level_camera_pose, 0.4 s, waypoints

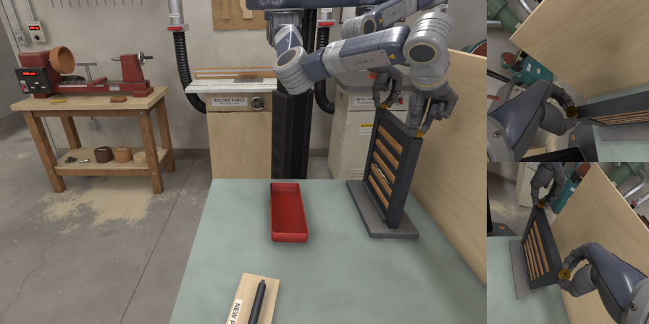R 403 265 642, 1 100 0, 76 -1 65, 19, tips 15 27 124, 24 61 125, 6 61 126, -10 40 58, -21 40 52. L 418 266 864, 0 100 1, -97 0 -26, 18, tips 15 -27 124, 24 -61 126, 7 -59 125, -10 -43 56, -22 -41 51. Base. Camera 578, -1 47 88, 100 3 0
R601566410501600500576499565019t500500500i500500500m500500500r500500500l500500500 L604566466500600501403500474018t500500500i500500500m500500500r500500500l500500500 B500500500

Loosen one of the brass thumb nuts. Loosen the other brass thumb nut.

R601566411501600501566499576004t501523492i499492497m499489495r500501499 L605567465500600500403500475002t506477493i498515494m500507497l501501501
